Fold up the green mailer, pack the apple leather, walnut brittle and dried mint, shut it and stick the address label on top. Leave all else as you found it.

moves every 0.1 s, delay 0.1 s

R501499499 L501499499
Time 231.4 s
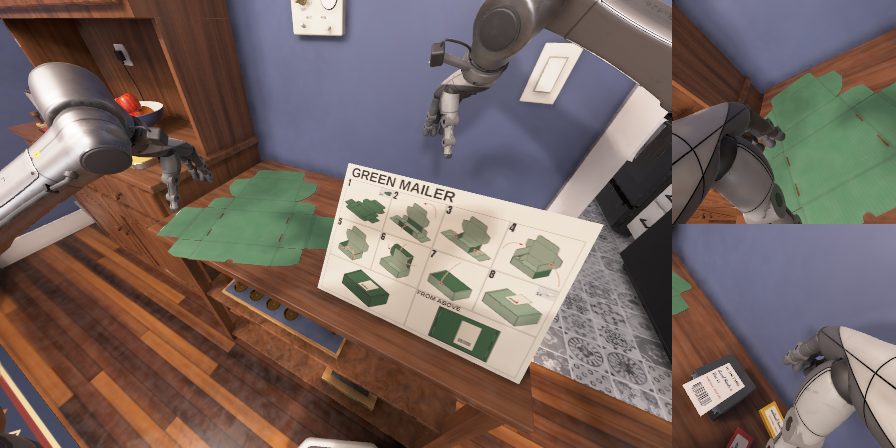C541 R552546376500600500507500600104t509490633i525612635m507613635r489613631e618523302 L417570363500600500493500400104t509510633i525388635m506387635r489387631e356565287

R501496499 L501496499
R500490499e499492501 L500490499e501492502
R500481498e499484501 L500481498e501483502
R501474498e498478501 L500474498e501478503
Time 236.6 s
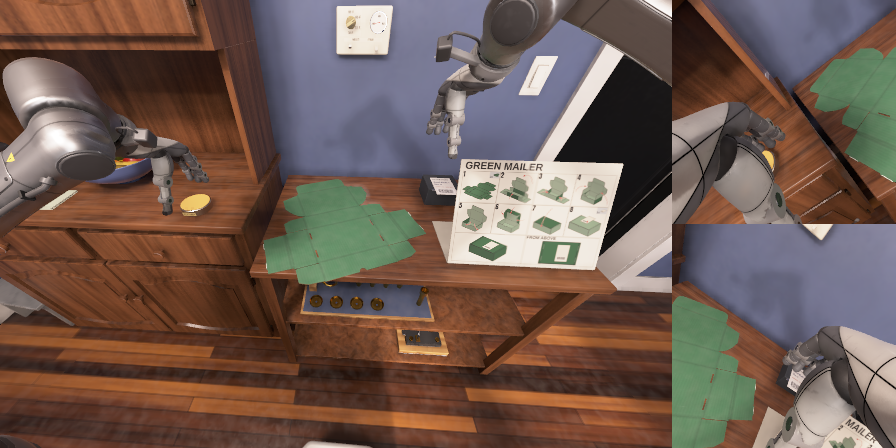C542 R552546370500600500507500600104t509490633i525612635m507613635r489613631e619521293 L416569357500600500493500400104t509510633i525388635m506387635r489387631e354563278

hold
R501502497 L501500497500500500500
R499502496500500501500
R496502495499500503500 L500500498
R492503492497500506500e492508510
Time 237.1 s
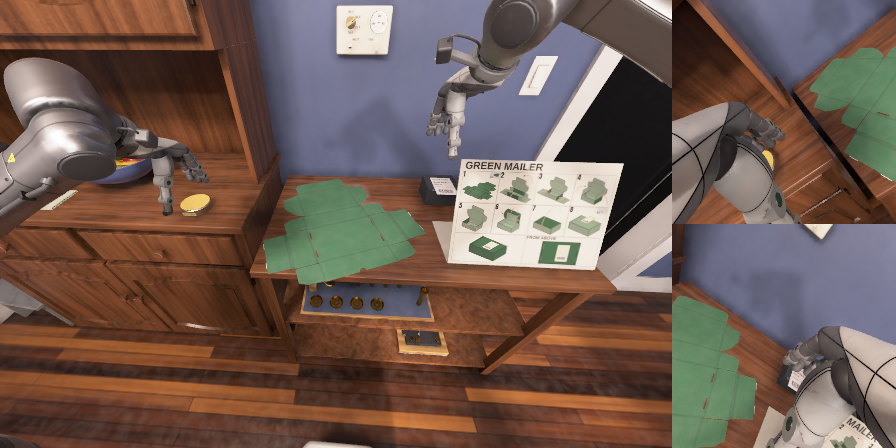C542 R552547370499600500507500600104t509490633i525612635m507613635r489613631e620521293 L417570356499600500492500400104t509510633i525388635m506387635r489387631e354563278

R488505489496500510500e494507508
R484505487495500513500e495509508
R481505483493500516500e496511508
R478505480491501518500e497512507
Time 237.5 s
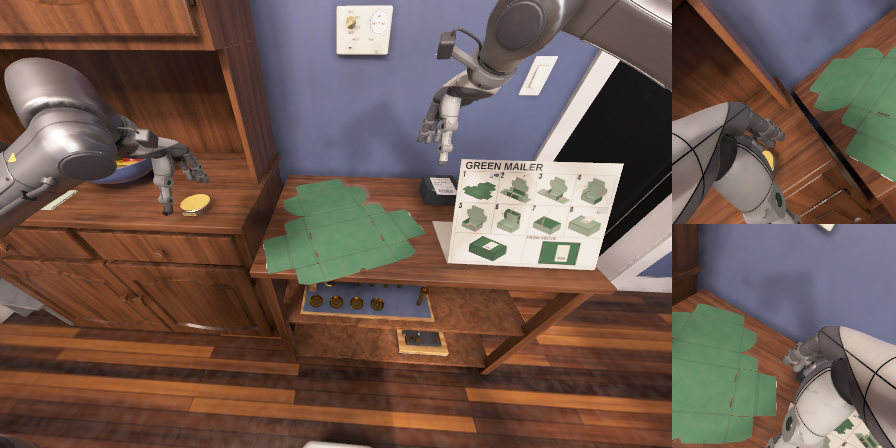C542 R545549365485599493507508599104t509490633i525612635m507613635r489613631e621522292 L417570356499600500492500400104t509510633i525388635m506387635r489387631e354563278

R475503478489502521500e497512507
R473500475486503524500e498512506
R472495473483505527500e499513505
R472491473481507529500e500513504
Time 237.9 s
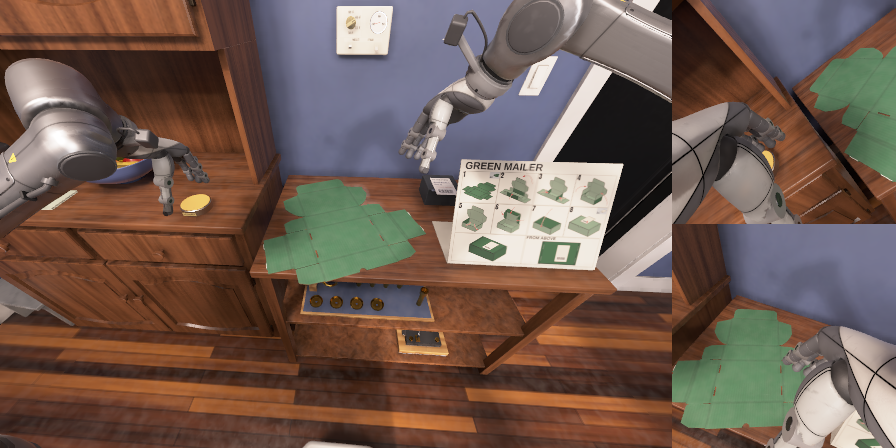C542 R534549356456587478505527596104t509490633i525612635m506613635r489613631e623523290 L417570356500600500492500400104t509510633i525388635m506387635r489387631e354563278

R473485474478510531500e501515504
R475478476474512532500e501515504
R479472480470514534500e502516503
R485467487467516535500e502514502
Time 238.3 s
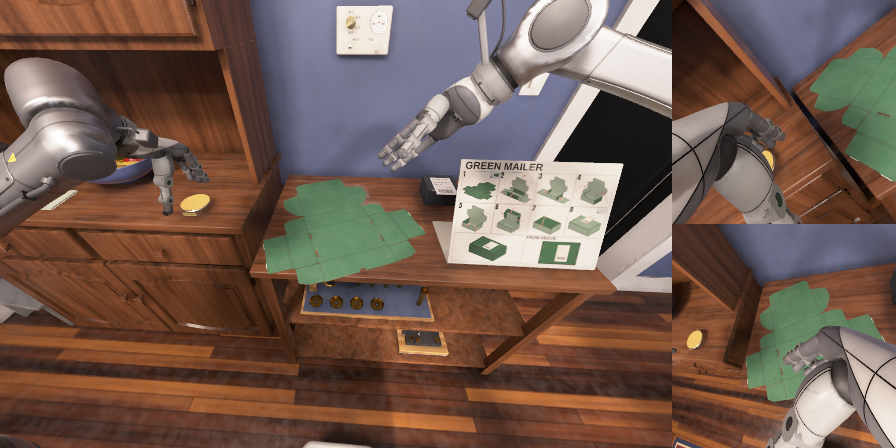C542 R521540345421551465501558582104t509490633i525612635m506613635r489613631e627525287 L417570356500600500492500400104t509510633i525388635m506387635r489387631e354563278

R492464496464518535500e503514501
R499462505460520535500e502515502
R505463519456523537500e501518504
R506467538454527539500e497524511
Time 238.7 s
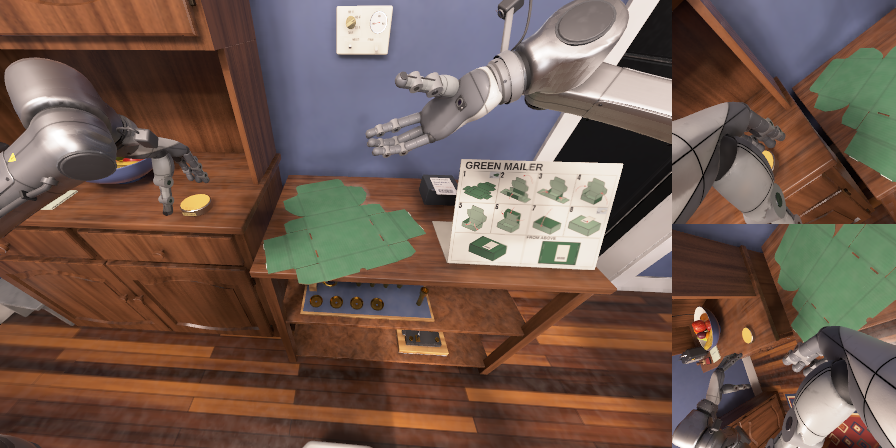C542 R517523346403490479481588544104t509490633i525612635m506613635r489613631e631527282 L417570357500600500492500400104t509510633i525388635m506387635r489387631e354563278

R505477554456531539500e491530520
R503487555459530538500e487534525
R499493543462526536500e486534525
R496497530463523533500e484530525
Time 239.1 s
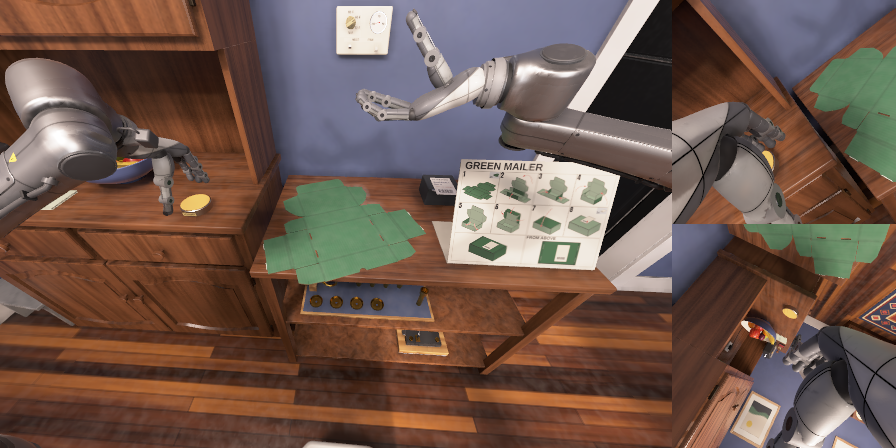C542 R519512366420448529448585508104t509490633i525612635m506613635r489613631e632534283 L417570357499600500492500400104t509510633i525388635m506387635r489387631e354563278

R498500527460522531500
R503505528454522531500
R505515526450522532500e478515526
R504528518449522529500e476514526
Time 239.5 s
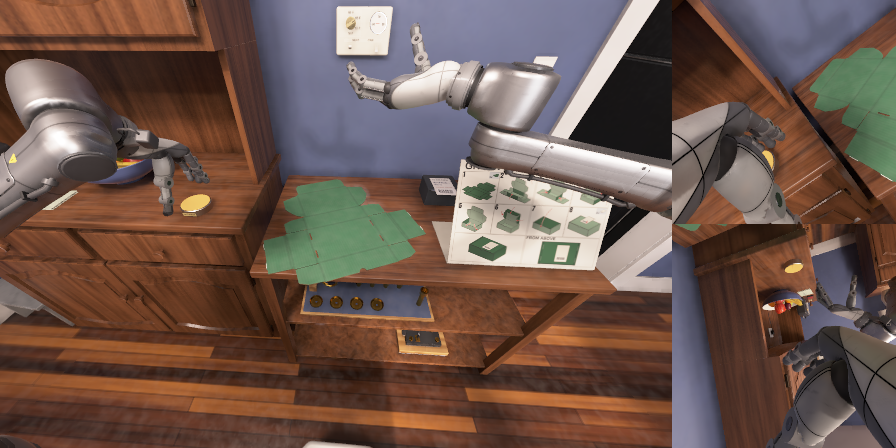C542 R521513384467459585412546488104t509490633i525612635m506613635r489613631e628541289 L417570356499600500492500400104t509510633i525388635m506387635r489387631e354563278

R501542507448521526500e475513525
R498548495449520522500e478507522
R496553483451520518500e477507521 L500500497
R499552477452522516500e478505520 Le509507515
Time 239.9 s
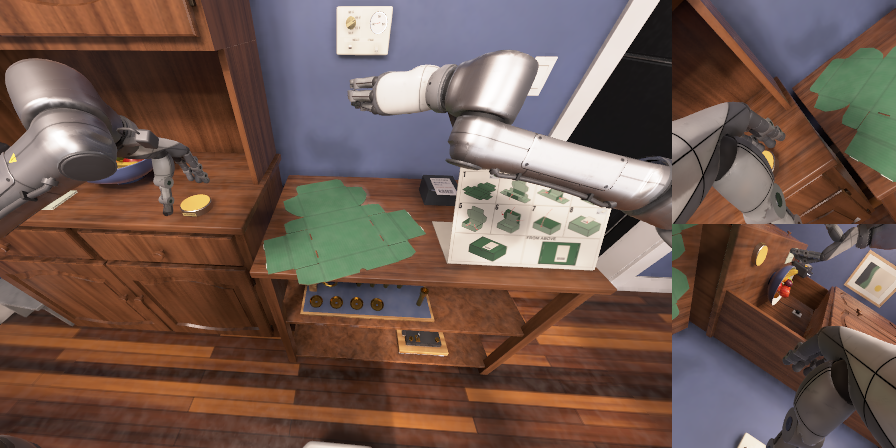C542 R523533387499522598400505498104t509490633i525612635m506613635r489613631e622544296 L417570356499600500492499400104t509510633i525388635m506387635r489387631e354563278

R506545480453526517500
R513533486458529518500
R516523491464530518500e485497512
R515517492468530517500e486496511
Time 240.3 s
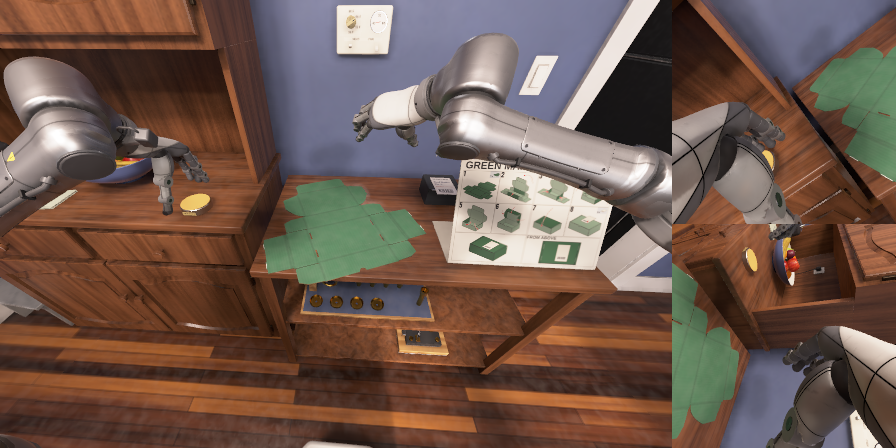C542 R527552379517576563407490537104t509490633i525612635m506613635r489613631e617543300 L417569356499600500492500400104t509510633i525388635m506387635r489387631e354563278

R513512491472530515500e487495510
R511509489476528512500e485497511
R509507489479526510500e485499511
R508505490481524509500e485499511
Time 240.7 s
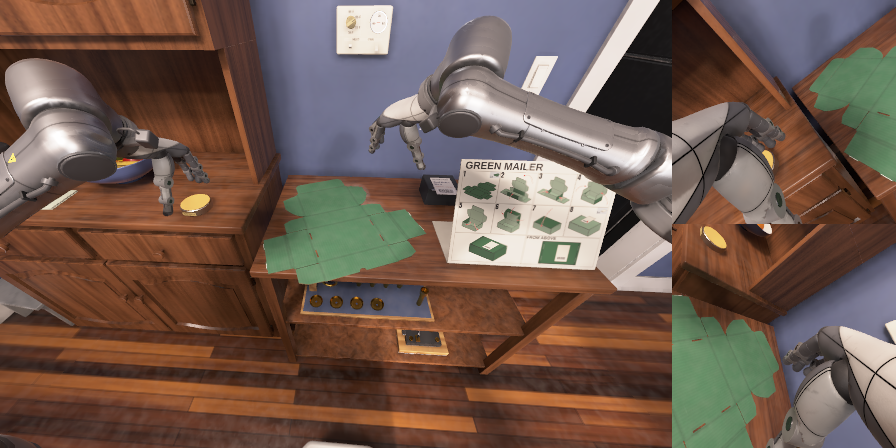C542 R532558374517596521433495574104t509490633i525612635m506613635r489613631e615540302 L417570356499600500492500400104t509510633i525388635m506387635r489387631e354563278

R506504490483521507500e486498510
R505502491486518505500e486499510
R504501491489515504500
R504501493492513503500
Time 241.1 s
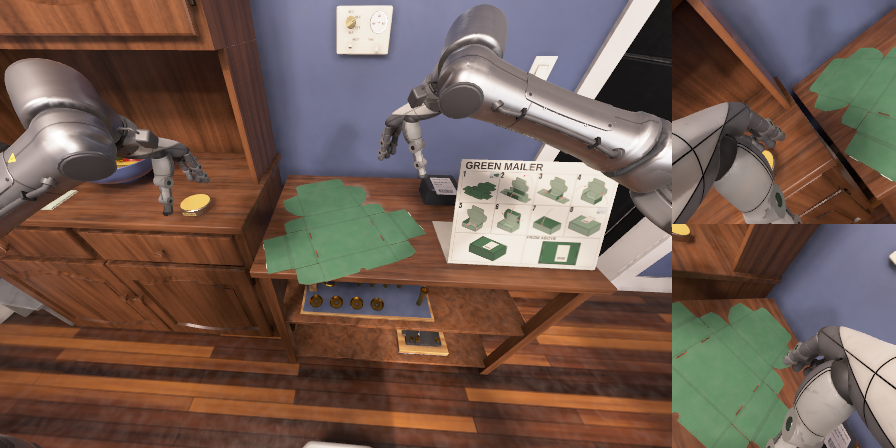C542 R534560370509599495457509590104t509490633i525612635m506613635r489613631e613536303 L417570356499600500492500400104t509510633i525388635m506387635r489387631e354563278

R503500494494510502500
R502500495496506501500
R501500497498503501500
hold
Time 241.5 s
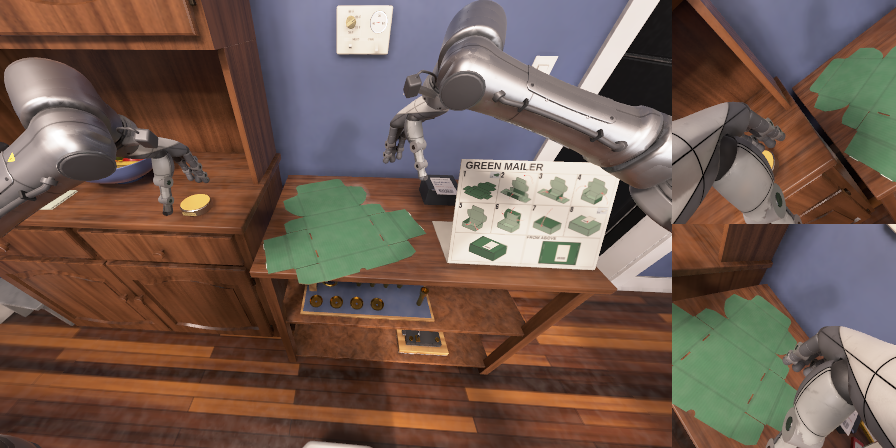C542 R534560368505599486468515594104t509490633i525612635m506613635r489613631e612535303 L417570356499600500492500400104t509510633i525388635m506387635r489387631e354563278

hold
R500499498500500500500
R501500498
R507511506 L513503499499497500500
R517527518 L531508501498494500500e526506541
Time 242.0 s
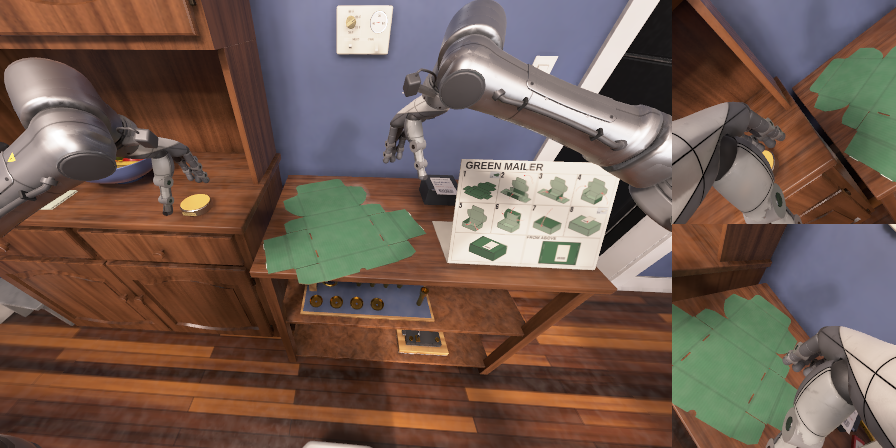C542 R534560368505599485469516594104t509490633i525612635m506613635r489613631e612535303 L417570356499600500492500400104t509510633i525388635m506387635r489387631e354563278

R524539528 L545511504497492500500e530499547
R526542530 L548512505497491499500e530491545
R525541529500500500500 L547511503497491499500e531484543
R524540527 L545511501497491499500e532482541
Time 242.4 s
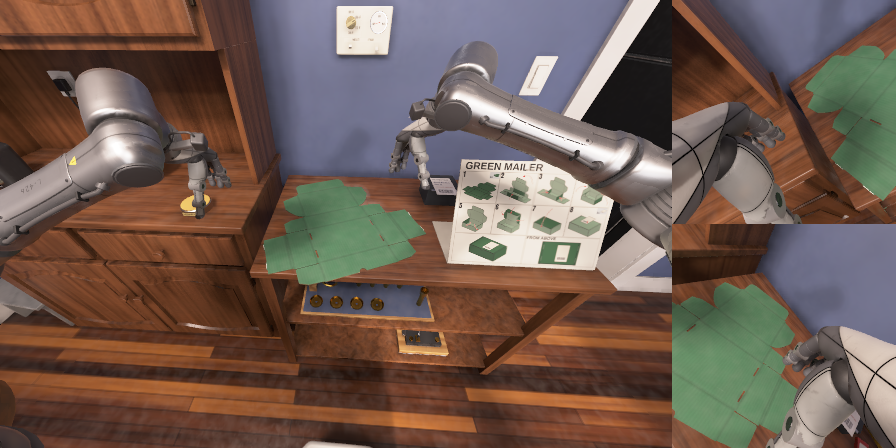C542 R541571376505599485469516594104t509490633i525612635m506613635r489613631e614543302 L429573358499600496501496400104t509510633i525388635m506387635r489387631e362560290

R518529519 L545510502497491499500e536484541
R509514508 L546512503497491498500e538486539
L546512503497491498500e539482537
Re486508510 L545512502497491498500e542483535
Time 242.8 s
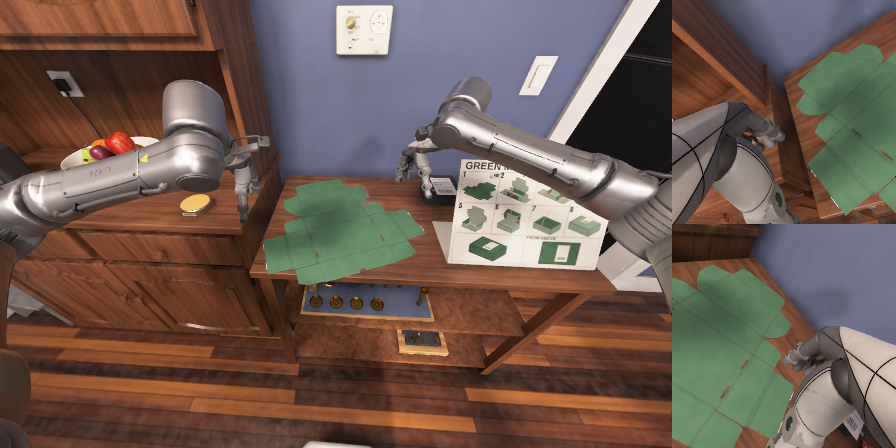C542 R549585386505599484469517594104t509490633i525612635m506613635r489613631e614549302 L448578359501600491515491401104t509510633i525388635m506387635r489387631e373551304

L546511502496491499500e545485534
L546511503497492499500e549489532
R500501498 L533509501498494499500e536494522
L515504499
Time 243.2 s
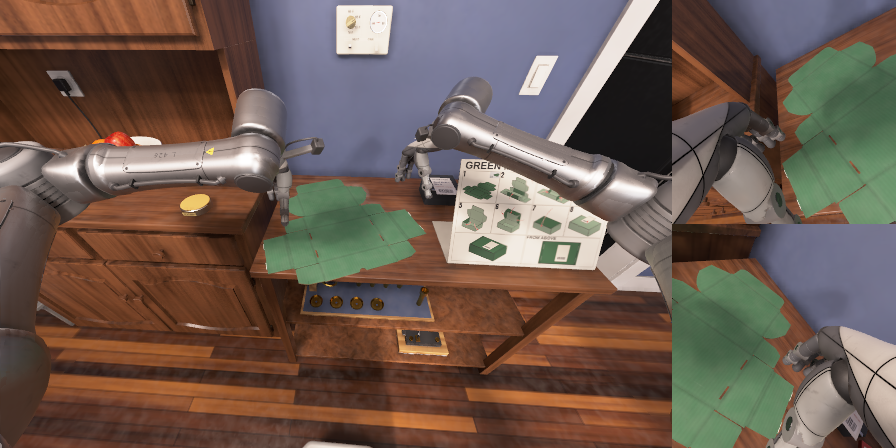C542 R549585387505599485469516594104t509490633i525612635m506613635r489613631e614550302 L469584361503599486529486405104t509510633i525388635m506387635r489387631e388541316

L502500498
hold
hold
hold
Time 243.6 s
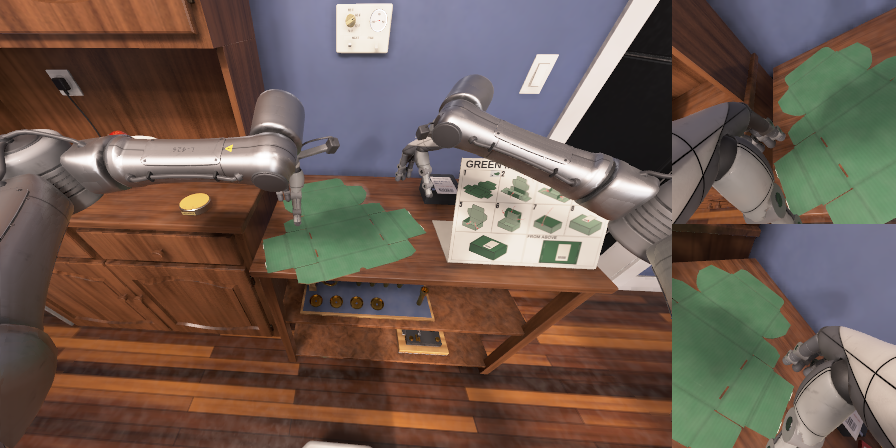C542 R549584386505599485469516594104t509490633i525612635m506613635r489613631e614549302 L473584361504599486531485406104t509510633i525388635m506387635r489387631e391539318

R501518511501500501500 L491518507501500500500
R502534522503500501500e477522515 L482535515502500501500
R503545529503500501500e473525517 L476545520502500501500
R503544529504500501500 L476544520503500501500
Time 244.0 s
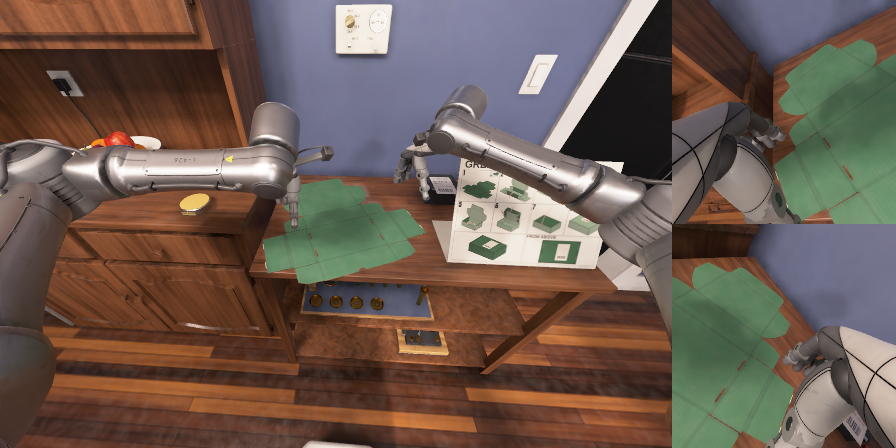C542 R549588390504599486469515594104t509490633i525612635m506613635r489613631e612553304 L470588364504599487531486406104t509510633i525388635m506387635r489387631e389543317

R504544528504500501500 L476544519504500500500
R504544527504500501500 L476544518504500500500
R504544526504501501500 L476545518503500501500
R503546524504501501500 L478546518503500501500e503527499
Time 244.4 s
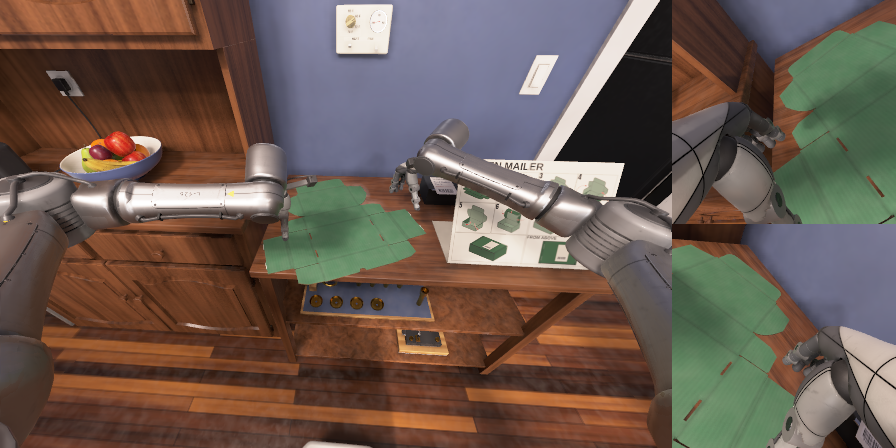C542 R551609404503599490468511594104t509490633i525612635m506613635r489613631e607562306 L460609374503600491531490405104t509510633i525388635m506387635r489387631e383554312

R503548520 L482548514
R501548513502499500500 L486547510
R499540505 L493542504
R498530499 L497532500
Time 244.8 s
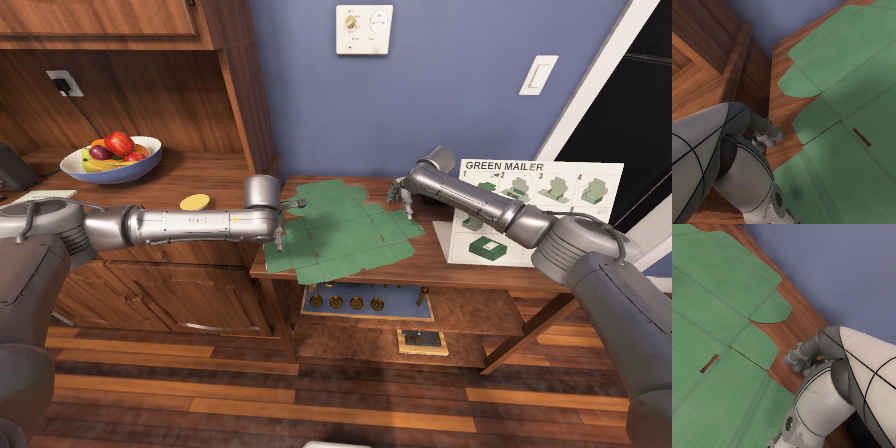C542 R552628413502600492468508594104t509490633i525612635m506613635r489613631e598572308 L453628381502600492531492405104t509510633i525388635m506387635r489387631e381563310

R499516496 L500518498
R497510493
hold
Rm497497502 L500509499
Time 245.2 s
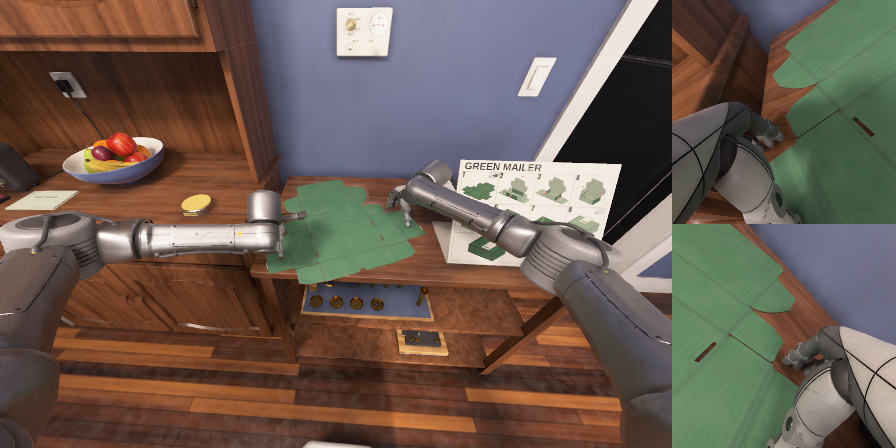C542 R554634416502600495469505595104t509490633i525612635m509615634r489613631e597576309 L452634383502600495531495405104t509510633i525388635m507386634r489387631e382568311

R493507494m496497502 L500508497m500501502
R498504487496499500500m495498503 L502504490
R500500479496500500500 L504500484e507500505
R500500471497502500500m495494503 L503500484497503499500
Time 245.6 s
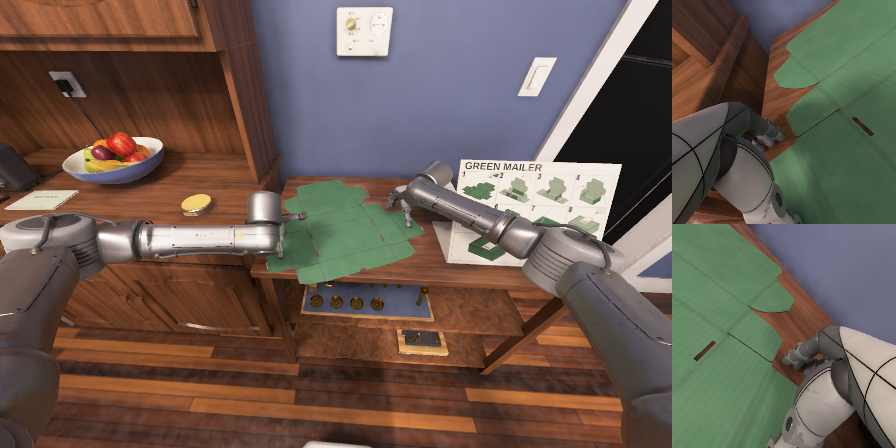C542 R555634415502600496469504595104t509490633i525612635m509617634r489613631e599577308 L452634381502600496531496405104t509510633i525388635m507384635r489387631e382568310

R499500465497505500500m497491502 L501500488498506499500m499507502
R500501464497507500500m499491502e504505496 L497501491498507500500m499506502
R502502466497507500500m500493501 L496501493498507500500m500506501
R503502467498508500500 L497502494498507500500
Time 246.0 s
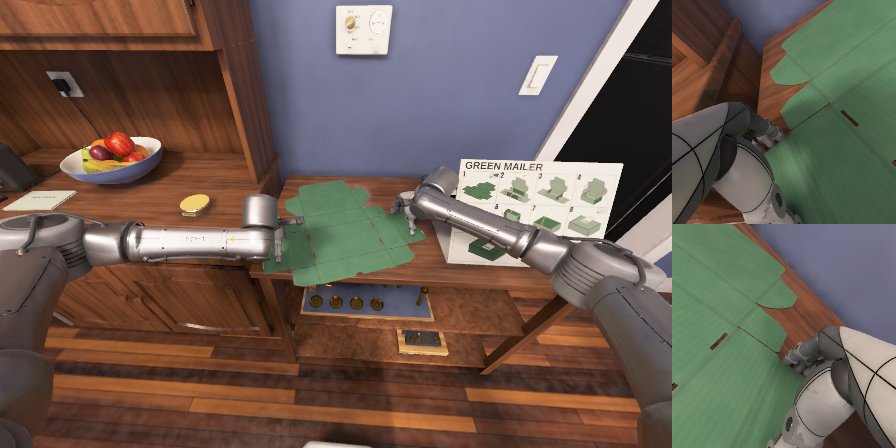C542 R555633403501600495475505597104t509490633i525613635m504613636r489613631e609578300 L452633376502600494525494403104t509510633i525387635m506386636r489387631e379566307

R503502467498508500500m501497500 L498502494499508500500
R503503467498507500500 L498502493499508500500
R502503467498507500500m502499499 L498502493499507499500
R502502466498508499500m502500499 L499502494499507499500m500503500
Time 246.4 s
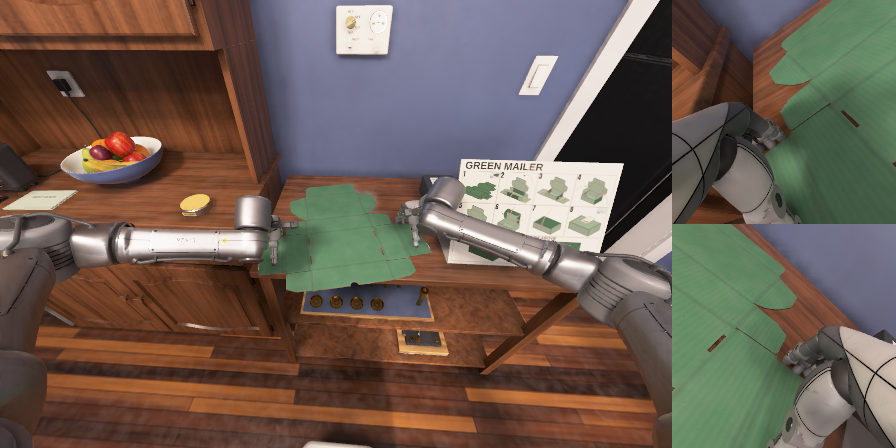C542 R556633392501600495485505599104t509490633i525613635m504610636r489613631e616581293 L451633375501600494515494401104t509510633i525388635m506388636r489387631e376565305

R502503466498508499500m502501499 L499502494499508500500
R502502466498507500500 L500502494499508500500
R501503466498507500500e501506496 L500502494499507500500
R500503467498507500500m500500501e500506497 L500502494500507500500m500501500
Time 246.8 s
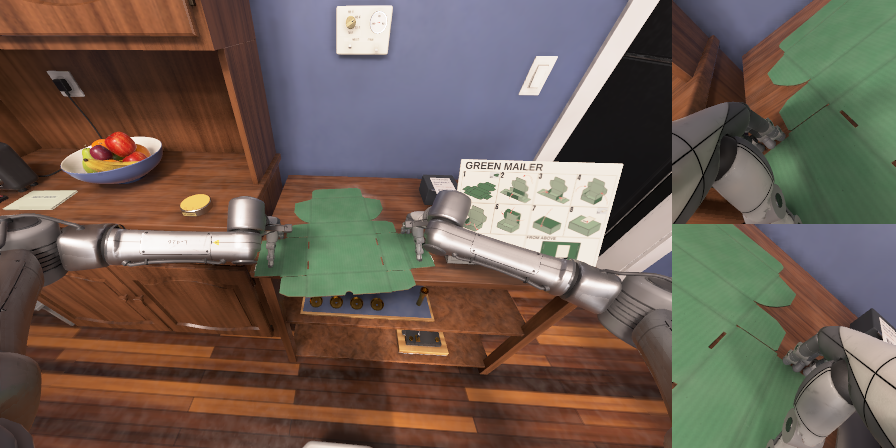C542 R557633377500600495496505600104t509490633i525613635m507612635r489613631e622584287 L451633373500600493503493400104t509510633i525388635m506389636r489387631e373564303

R500501469499507500500t501504501i500498501m500498501r500498500e499506498 L500501495500507500500t501496501i500502501r500502500
R500496481t501507501i500495501m500498501r500495500 L501495498499505500500t501493501i500505501m501500500r500505500
R500491494498502500500t502510500i500492500m500499500r500492500 L501489501t502490501i500508501r500508500
R500491500t502510500i500492500r500490500 L500490502t502490500i500509500m500499500r500510500
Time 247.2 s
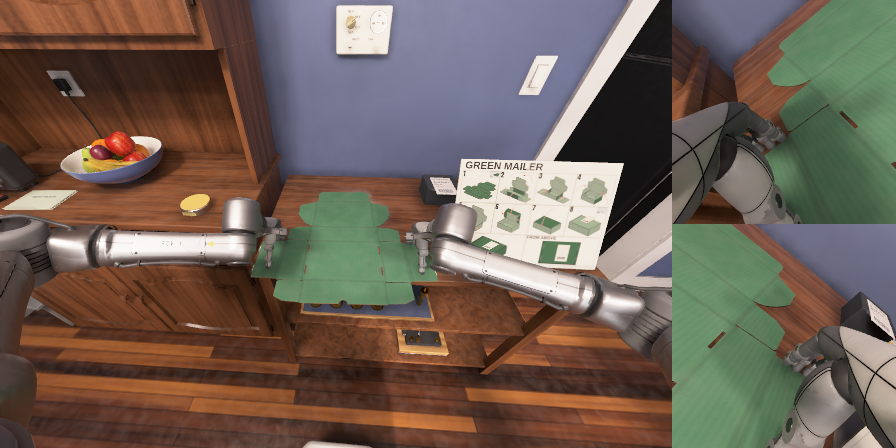C542 R557632366499600495505505600100t509494634i525609636m507612636r489611631e625584282 L451633372499600493494493400100t509506634i525391636m506389635r489389631e372563302

Rt502510500i500494499r500489500 Lt502491500m500499500r500511500
Rt502510500i500494499r500489500 Lt502491500r500511500
Rt502511500i500492499r500489500 Lt502490500i500502499r500511500
Rt502511500i500490500r500489500 Lt502490500i500506499r500511500
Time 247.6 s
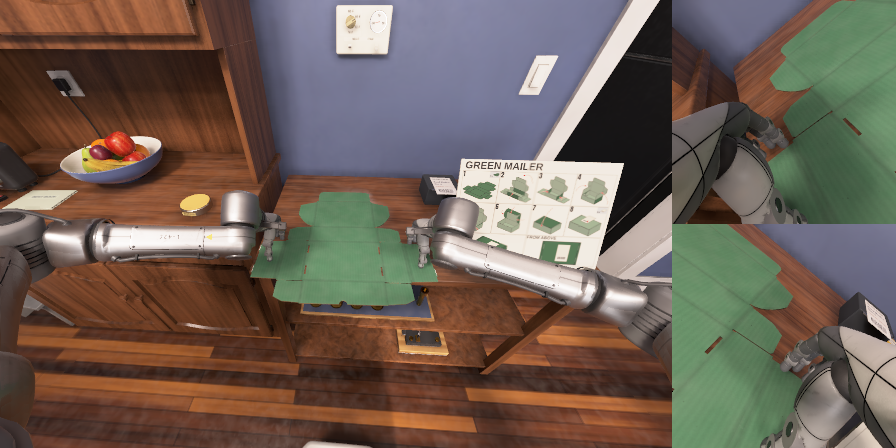C542 R557630366499600493506507600083t511506634i525599636m507612635r489598631e625583283 L451630372499600493494493400084t511494634i525400636m506389636r489402631e372561302

Rt502510500i500490500r500489500 Lt502491500i500509500r500511500
Rt501508500i500490500r500494500 L500502497t501491500i500510500r500506500
R499502498t500501500i500494500r500495500 Lt500498500i500510500r500505500
Rt500501500i500495500r500496500 Lt500499500i500510500r500504500
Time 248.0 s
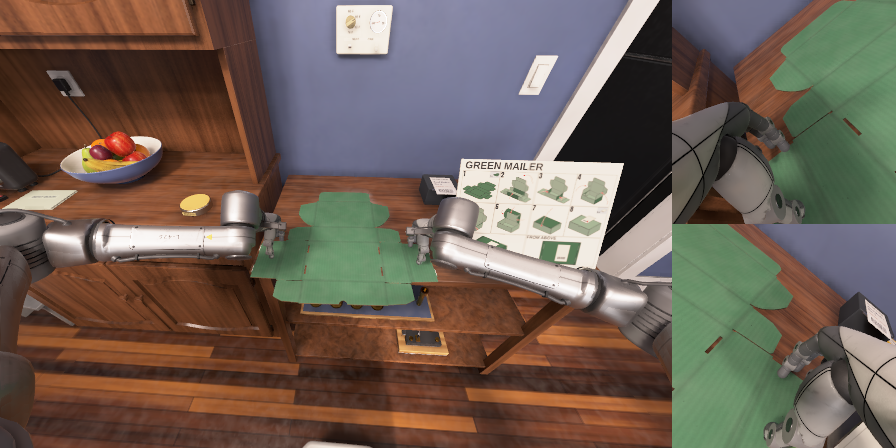C542 R557630366499600493506507600064t513519634i525587635m507612635r489585631e625583283 L451630372499600493494493400067t513483634i525409636m507388636r489415631e372561302

R500501498t500501500i500496500 Lt500499500i500504500
Li500504500
Rt500501500m500498500r500510500 Lt500498500
Rt501514498i500492499m500493501 Lt500498499i500504499m500501500r500490500
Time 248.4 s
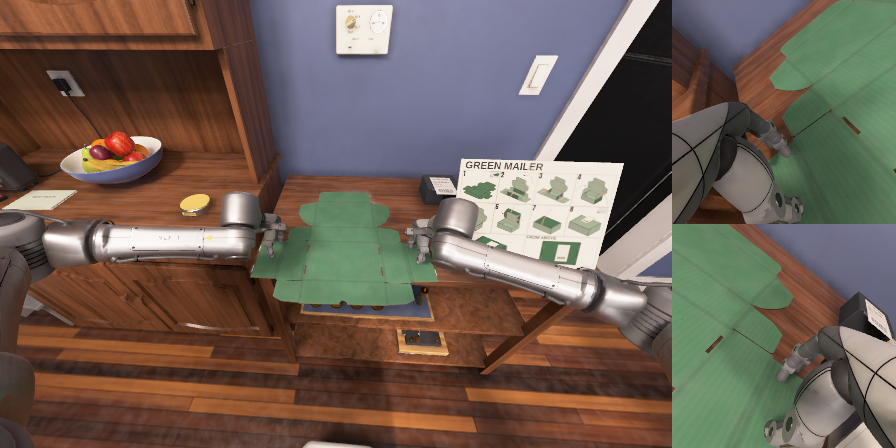C542 R557630366499600493506507600060t514520634i525581635m507612635r489581631e625583283 L451630372499600493494493400061t513481634i525418636m507388636r489419631e372561302

Rt500501500i500499500m500497500r500498500 Lt501484497i500511498m500506500r500491500
Ri500501500m500495500r500495500 Lt500499500i501500500m500502500r500502500
Rm500494500 Li500497501m500504500r500505500
Rm500491500r500497500 Li500494501m500505500r500505500
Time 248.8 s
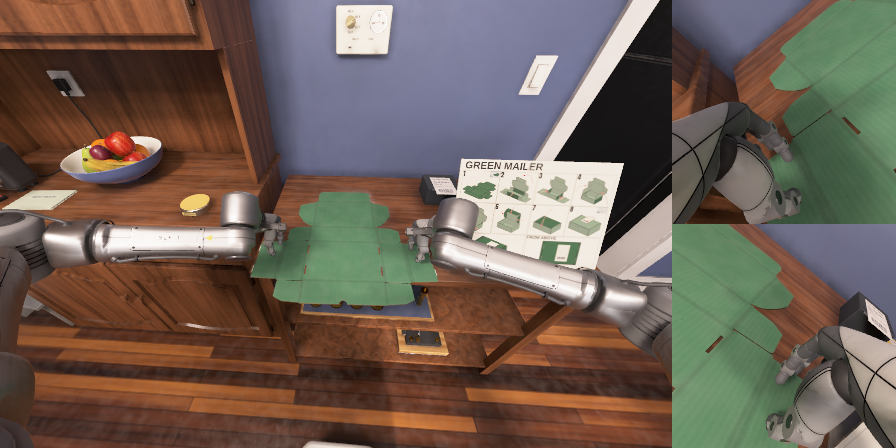C542 R557630366499600493506507600053t514524634i525578635m507607635r489584632e625583283 L451630372499600493494493400046t515471633i525426634m506392635r489412631e372561302

Rm500490500 Lm500509500r500503500
Rm500489500 Lm500511500
Rm500489500 Lm500511500
Rm500489500 Lm500511500
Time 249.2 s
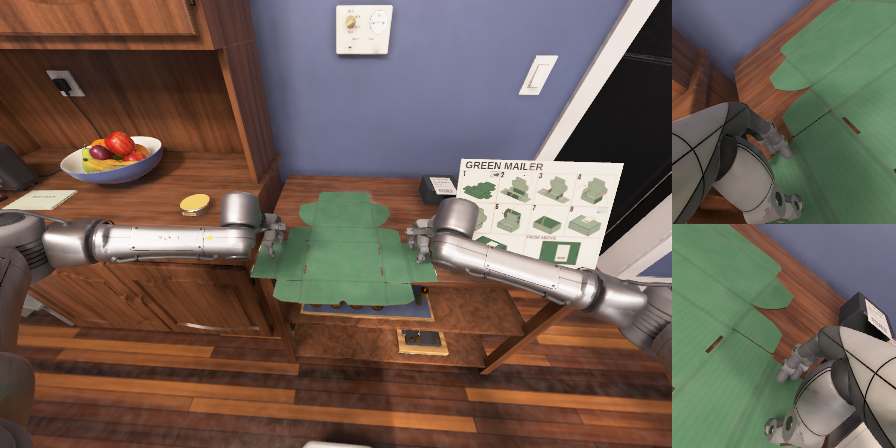C542 R557630366499600493506507600050t514522634i525580635m507595636r489581632e625583283 L451630372499600493494493400052t514478634i525420636m506401636r489419632e372561302

Rm500489500 Lm500511500
Rt501511498i500494499m500498499 Lm500511500
Rt500499500i501500500m499500500 Lt500492499i500505499m500501499
R498498498500498500500t500500501i500499500m500497500r500498500 L501497497t500501500i500500499m500501500
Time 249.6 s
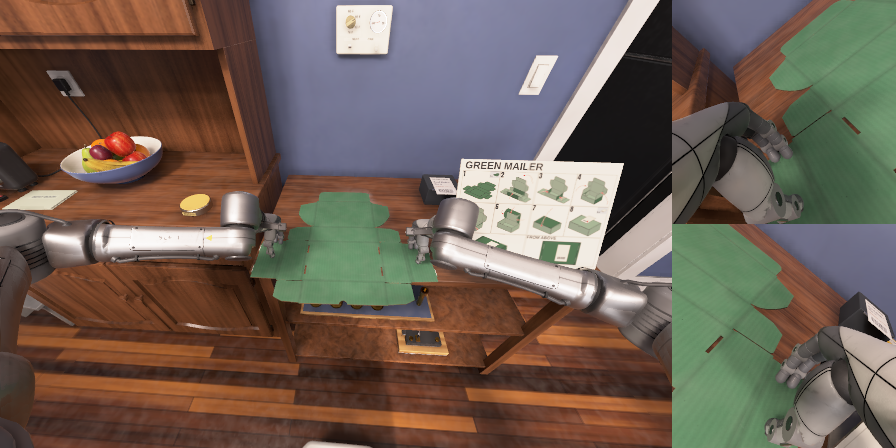C542 R557630366499600493506507600041t514523634i525579635m507583635r489581632e625583283 L451630372499600493494493400045t514479634i525420636m506415636r489419631e372561302

R489488499499492501500t500500501i500498501m500492500r500494500 L504481494502501499500t500502500i500499500m500503500e507492508
R480480501497486502500i500495500m500489500r500491500 L508468488504502498500
R472481502496483503500t501505500m500489500r500494500 L513473477508506497500m500504500
R466488503496482503500t501504500i500495500m500495500r500494500 L517487468512509496500
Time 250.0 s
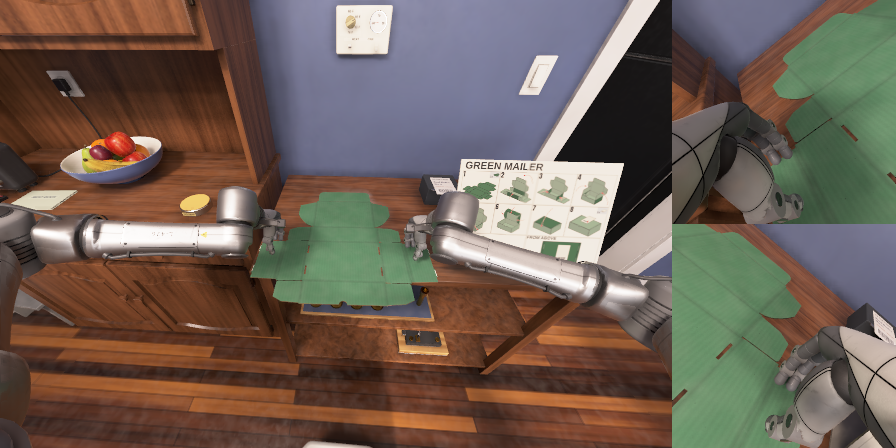C542 R554627366499600492498508600037t514525634i525577635m507579635r489577632e625580285 L452625371500600495493495400043t514478634i525420635m506417635r489419631e370557301

R463494505496482503500t501504500i500496500m500496500 L519498464514510495500
R463498506496482503500i500499500 L519501464514510494500
R463500505496482503500t501511497i499495499m500495499 L519502463514510494500
R463500504496483503500t500501500i500499500m500499500 L520503462514511494500e497529488
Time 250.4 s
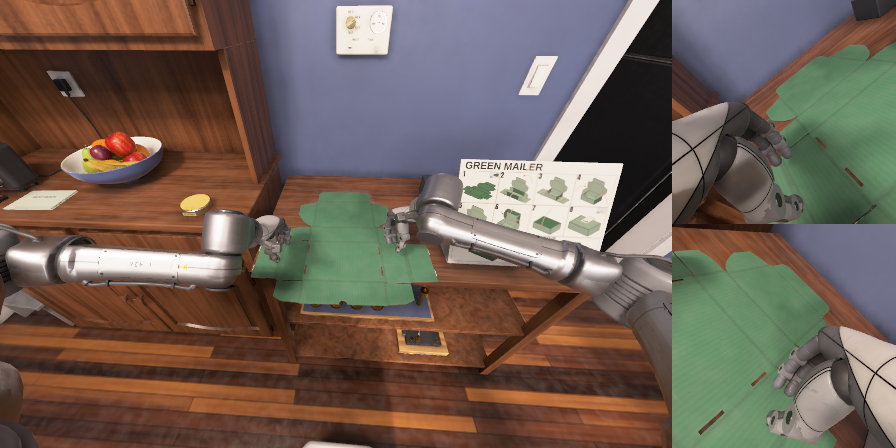C542 R540623368498599485473514595025t515530634i525571635m506571635r489570632e618577294 L459619360507599512482513402043t514479634i525420635m506420635r489419631e365563295

R463499505496483503500t500503500i500498500m500499500 L520503461515511494500e499530488
R464500505497483504500t500507498i500495499m500498499 L519504461515511494500
R463501505497482504500t500498500i500501500m500501500 L519504460514511494500
R464503504497483503500t499496501 L519505461514511495500
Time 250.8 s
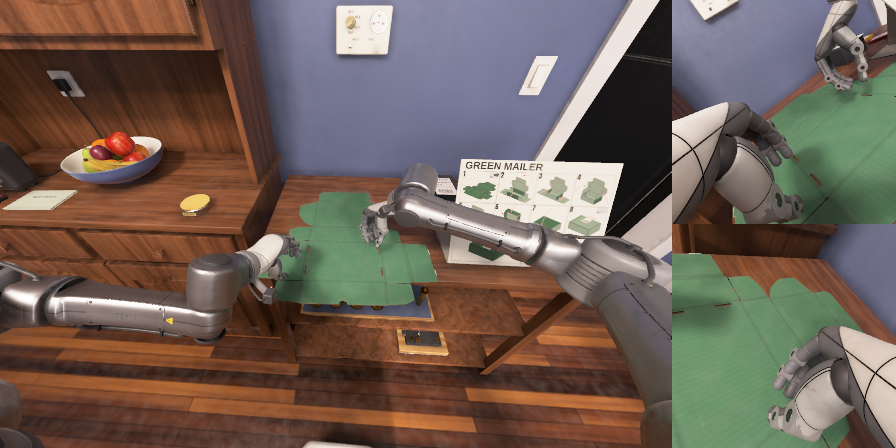C542 R523623371499598478446518582016t516536633i525568635m506568635r489570632e607576302 L468618344520592533469537413043t514479634i525420635m506420635r489419631e363575287

R464509504497488502500 L521508463514511495500e504533484
R467518503498493502500 L521513467515510494500e505533484
R480523501500497501500 L522520474515511494500
R494524499 L522528482514511495500
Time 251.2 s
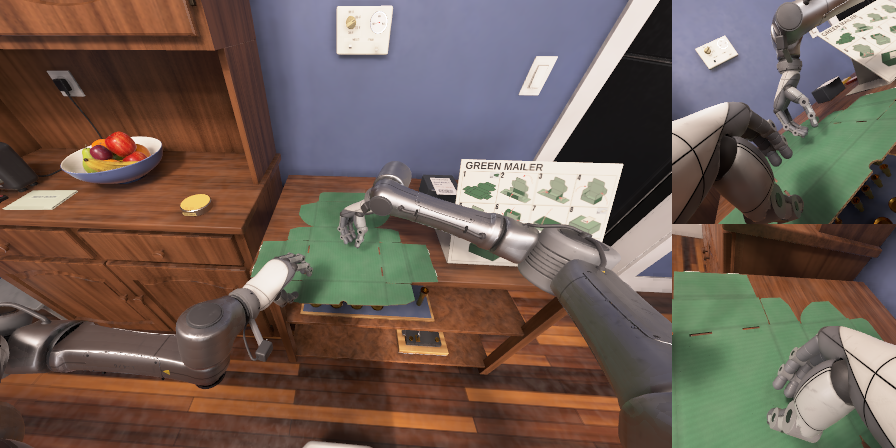C542 R508626373500596473431519570021t515532634i525570635m506569635r489570632e595577309 L477620331532582547461557427043t514479634i525420635m506420635r489419632e363589278

R503519498 L523536490511509496500
R505514498 L523537500507506497500e520528500
R506513498500500500500r500501500 L522527518504504498500e523517517
R507515498 L520515532e523507528
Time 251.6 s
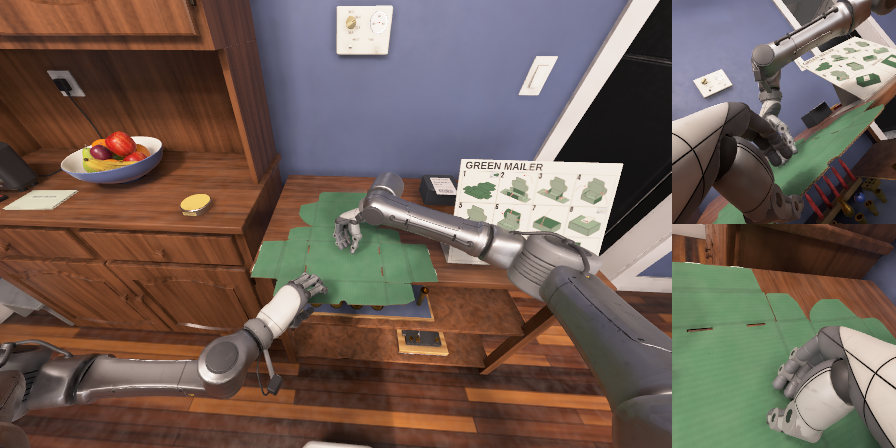C542 R506633374500597475430518570021t515532634i525570635m507568634r489569631e593581309 L486631327543571556457570443043t514479634i525420635m506420635r489419631e367603271

R507515498m500502502r499503501 L513507525e516502523
Ri500500501m500504503r499504502 L506503509499500501500t500499500
Ri500501501m500505504r499505503
Rm500506504r499506503 Lt500497500
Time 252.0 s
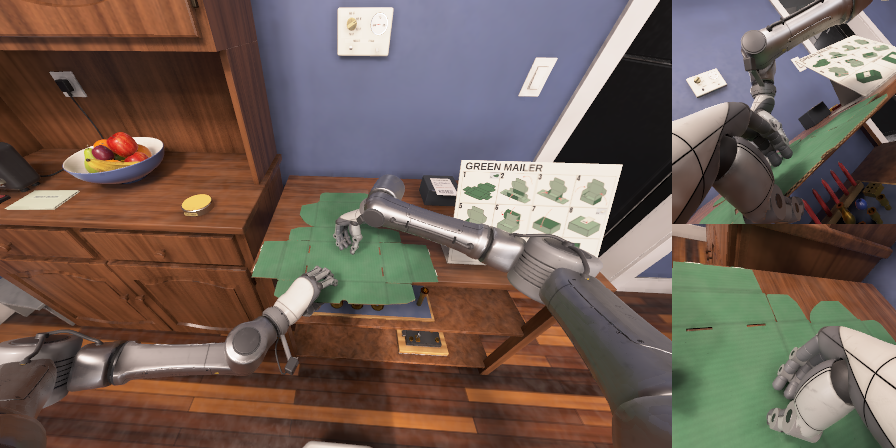C542 R507634375499597476430516569020t515532634i525569635m507566633r489567629e593582309 L491635337544570556457571444045t513481634i525420635m506420635r489419632e373606277

Rm499506504r499506503
Rm499507505r499507503 L501499500499500500500t501496500
Ri500501501m499508505r499508503 L502492501496497501500
L502484502492494502500
